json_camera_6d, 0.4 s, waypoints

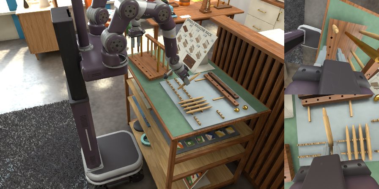R 272 -77 1384, 49 56 67, 40 54 -74, 14. L -46 -366 1666, 0 77 63, 89 -28 35, 34. Base. Camera 908, -1 -79 -62
{"right": {"position": [0.272, -0.077, 1.384], "rotation": [0.778, -0.626, -0.042, 0.399, 0.545, -0.738], "gripper": 0.014}, "left": {"position": [-0.046, -0.366, 1.666], "rotation": [-0.450, -0.568, 0.689, 0.893, -0.283, 0.349], "gripper": 0.034}, "base": [0.000, 0.000, 0.000]}

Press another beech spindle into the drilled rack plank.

{"right": {"position": [0.264, -0.119, 1.415], "rotation": [0.535, -0.812, -0.235, 0.485, 0.522, -0.701], "gripper": 0.000}, "left": {"position": [0.005, -0.340, 1.560], "rotation": [-0.450, -0.555, 0.700, 0.893, -0.284, 0.349], "gripper": 0.034}, "base": [0.000, 0.000, 0.000]}
